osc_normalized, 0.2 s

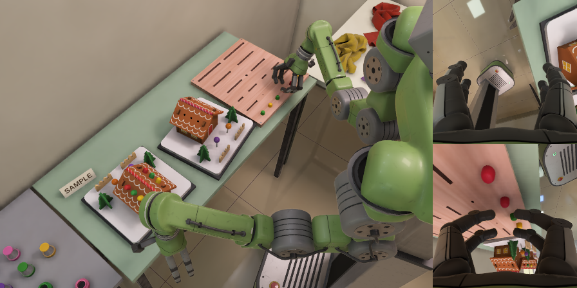R 378 -435 31, 30 36 -88, -77 64 0, 28, tips 18 -22 131, 18 22 131, -18 22 131, -18 -21 131. L 460 336 136, 0 0 -100, 74 -67 0, 126, tips 18 74 147, 18 -74 147, -18 -74 147, -18 74 147. Base. Camera 236 586 1100, 21 -52 -83, -92 -38 0

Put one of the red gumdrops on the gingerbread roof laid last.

[-0.002, 0.005, -0.070, 0.000, 0.000, 0.000, 0.74, 0.000, 0.043, 0.000, 0.000, -0.041, 0.001, 0.000, -0.032, 0.001, 0.000, 0.028, -0.001, 0.000, 0.000, 0.000, 0.000, 0.000, 0.000, -1.00, 0.000, 0.000, 0.000, 0.000, 0.000, 0.000, 0.000, 0.000, 0.000, 0.000, 0.000, 0.000, 0.000, 0.000, 0.000]
